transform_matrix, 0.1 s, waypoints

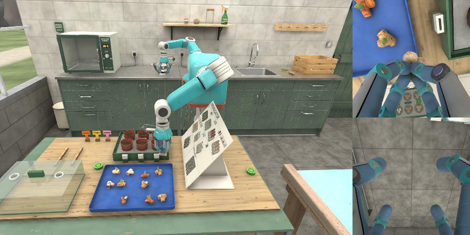R 326 -394 246, 0 -1 -100, 64 77 0, 80, tips 0 -46 123, 46 0 123, 0 47 123, -47 0 123. L 255 637 120, 0 0 -100, 59 -80 0, 3, tips 0 8 123, 8 0 123, 0 -9 123, -9 0 123. Base. Camera 187 1436 692, 1 -90 -45, -100 -2 2
right matrix: -0.765 0.644 0.000 0.326 0.644 0.765 -0.006 -0.394 -0.003 -0.004 -1.000 0.246; gripper: 0.080; thumb: 0.000 -0.046 0.123; index: 0.046 0.000 0.123; middle: 0.000 0.047 0.123; ring: -0.047 0.000 0.123
left matrix: 0.804 0.595 -0.004 0.255 0.595 -0.804 0.000 0.637 -0.003 -0.002 -1.000 0.120; gripper: 0.003; thumb: 0.000 0.008 0.123; index: 0.008 0.000 0.123; middle: 0.000 -0.009 0.123; ring: -0.009 0.000 0.123
base: 0.000 0.000 0.000

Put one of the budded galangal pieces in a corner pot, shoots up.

right matrix: -0.771 0.637 0.013 0.325 0.637 0.771 -0.002 -0.395 -0.011 0.007 -1.000 0.246; thumb: 0.000 -0.047 0.123; middle: 0.000 0.046 0.123; ring: -0.046 0.000 0.123
left matrix: 0.742 0.670 -0.005 0.276 0.670 -0.742 -0.002 0.587 -0.005 -0.002 -1.000 0.130; gripper: 0.000; thumb: 0.000 0.003 0.121; index: 0.003 -0.001 0.121; middle: 0.000 -0.002 0.120; ring: -0.005 -0.001 0.121
base: -0.001 0.000 0.000
